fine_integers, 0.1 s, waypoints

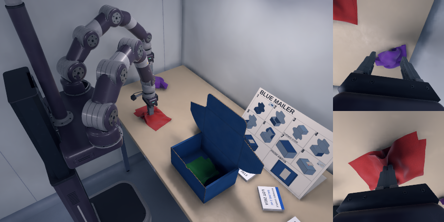R 391 77 35, 0 0 -100, 4 100 0, 2. L 514 326 145, -1 0 -100, 1 100 0, 70. Base. Camera -64 -870 951, 38 65 -66, 85 -53 -3
39076,7709,3534,-661,-31383,33,201,51417,32588,14547,-135,-31311,-7,6957,0,0,0

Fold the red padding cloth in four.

39097,7678,7177,-849,-31395,89,0,51356,32542,14482,-136,-31285,75,6957,3,53,4
